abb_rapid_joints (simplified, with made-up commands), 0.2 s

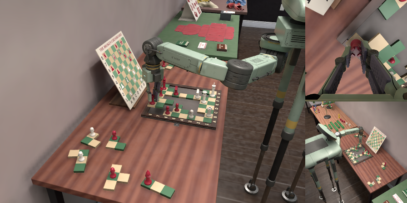R joints -66 97 85 89 83 96 25, 744 203 98, -1 0 -100, -74 -67 0, 20. Torso joints 617. Base. Camera 512 1240 731, 19 -83 -53, -97 -22 1
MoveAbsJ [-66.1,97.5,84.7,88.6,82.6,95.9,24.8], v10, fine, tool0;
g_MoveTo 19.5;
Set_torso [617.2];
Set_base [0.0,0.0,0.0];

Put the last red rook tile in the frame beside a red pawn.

MoveAbsJ [-66.5,96.0,85.9,89.5,84.0,94.2,24.6], v150, fine, tool0;
g_MoveTo 0.4;
Set_base [0.1,0.0,0.0];
